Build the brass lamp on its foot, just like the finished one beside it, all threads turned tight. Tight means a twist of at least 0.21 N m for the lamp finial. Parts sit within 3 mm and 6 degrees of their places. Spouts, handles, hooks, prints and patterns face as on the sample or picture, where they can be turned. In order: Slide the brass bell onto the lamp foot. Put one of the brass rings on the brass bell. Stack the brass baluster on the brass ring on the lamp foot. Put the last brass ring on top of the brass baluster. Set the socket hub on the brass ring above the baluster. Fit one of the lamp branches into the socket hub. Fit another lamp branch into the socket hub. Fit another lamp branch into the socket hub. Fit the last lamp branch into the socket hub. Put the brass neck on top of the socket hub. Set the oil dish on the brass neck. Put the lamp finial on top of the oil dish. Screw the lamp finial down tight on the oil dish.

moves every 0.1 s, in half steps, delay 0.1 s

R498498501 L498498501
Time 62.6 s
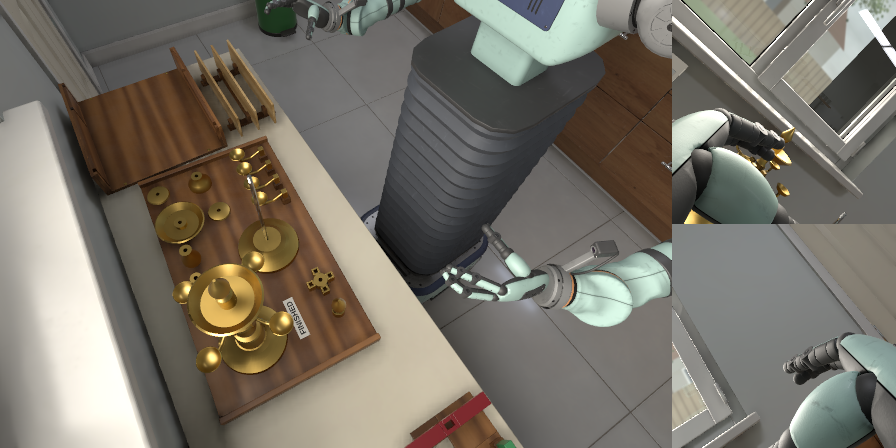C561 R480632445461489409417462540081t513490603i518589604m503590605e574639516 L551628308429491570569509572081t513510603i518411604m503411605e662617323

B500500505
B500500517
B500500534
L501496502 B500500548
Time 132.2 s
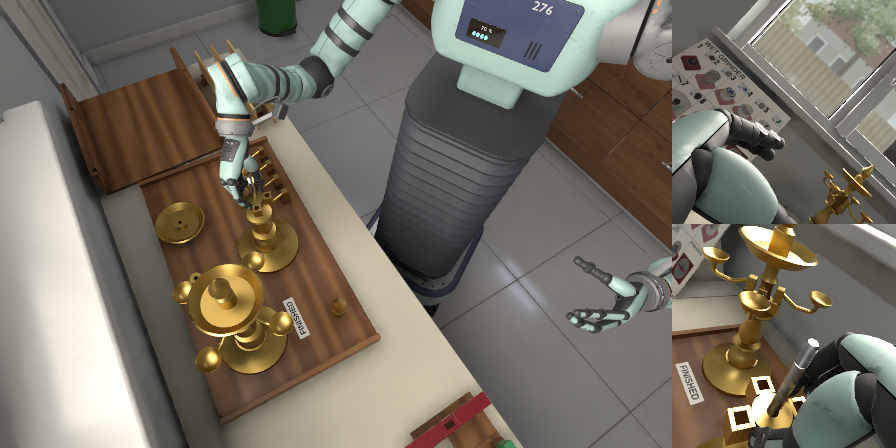C561 R466658348533592479451497413014t513521604i513558605m505538552e494657431 L599646301408491538537509592081t513510603i518411604m503411605e698623348

R501522502
R501514502
hold
hold
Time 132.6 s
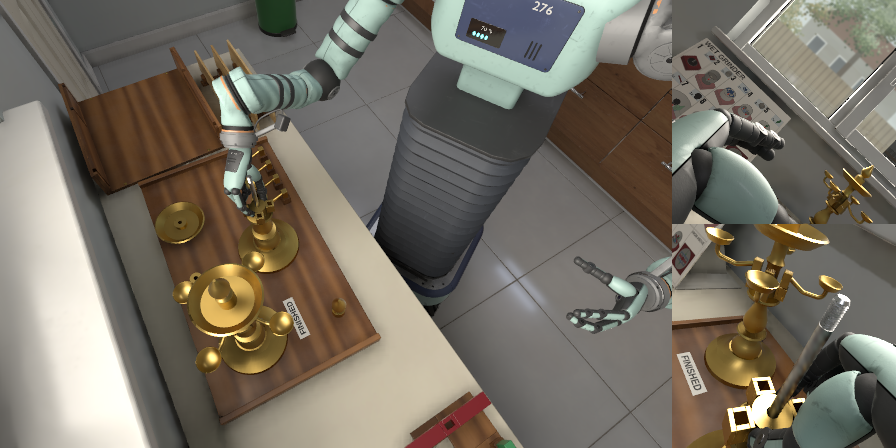C561 R466662348533592479451497413014t513521605i512557605m505538552e496659432 L599646301408491538537509592081t513510603i518411604m503411605e698623348

R499496503
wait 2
R499498503t500508498i501492498
Rt500503499i500497499
Rt500499500i500501500
Rt500499500i500501500
Rt500498500i500502500
Rt500498500i500502500
Rt500494500i500506500m500500502
Rt500493500i501507500m500499505
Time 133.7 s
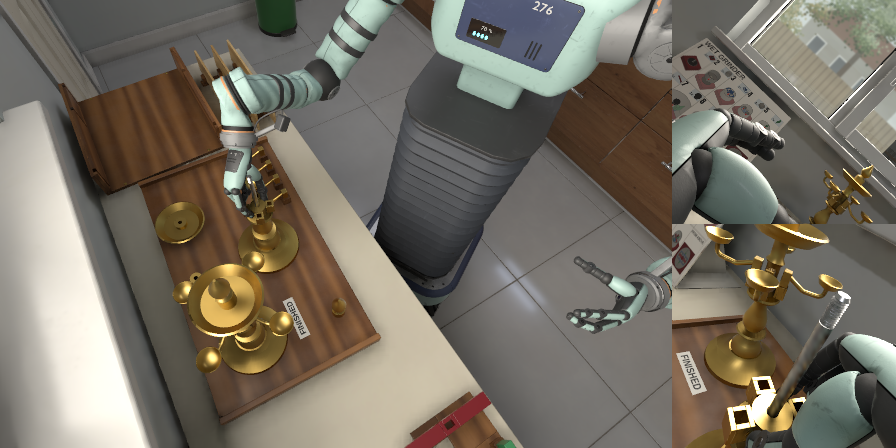C561 R466662348532592479451497413019t513518604i512560605m505538552e496659432 L599646301408491538537509592081t513510603i518411604m503411605e698623348

hold
Rt499497500m500500505
Rm500500505
Rm500500505
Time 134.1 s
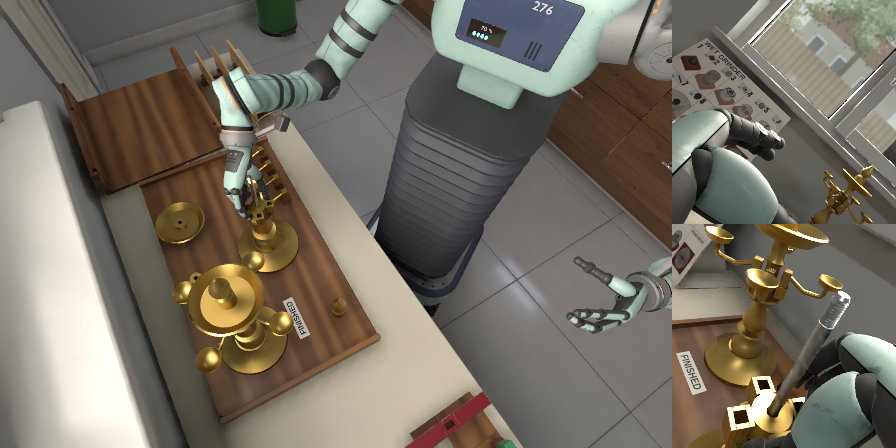C561 R466662348532592479451497413028t513512605i513567605m505537558e496659432 L599646301408491538537509592081t513510603i518411604m503411605e698623348

hold
R501496502
R499492503t500501500
R499484503
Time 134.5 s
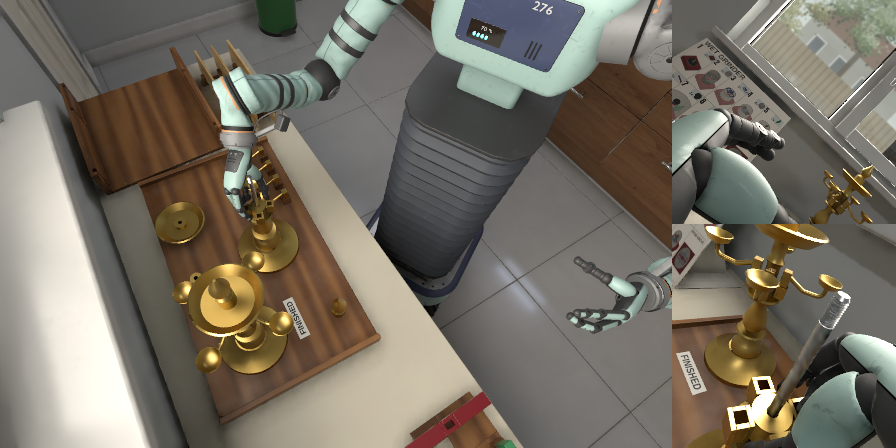C561 R466662348533592479451497413028t513511605i513567605m505537562e496659432 L599646301408491538537509592081t513510603i518411604m503411605e698623348

R498476504
R498470504
R498466504
R498470504
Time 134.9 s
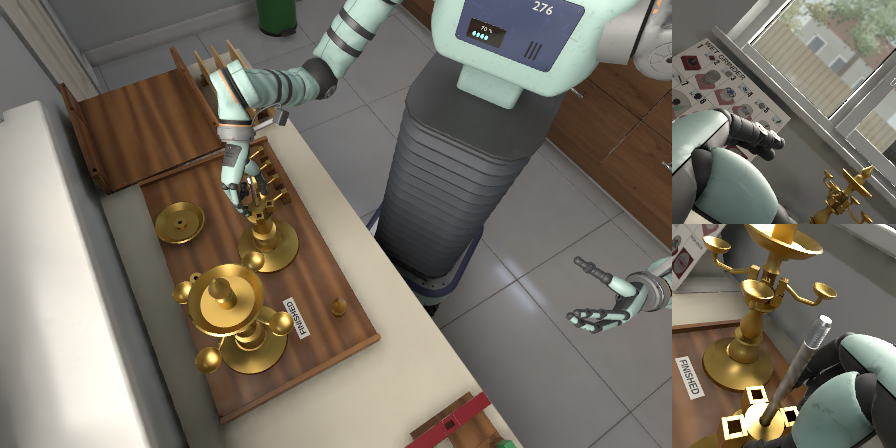C561 R466657348532592479451497413027t513512605i513567605m505537562e493657431 L599646301408491538537509592081t513510603i518411604m503411605e698623348

R499478505
R500488504
R499494503
hold
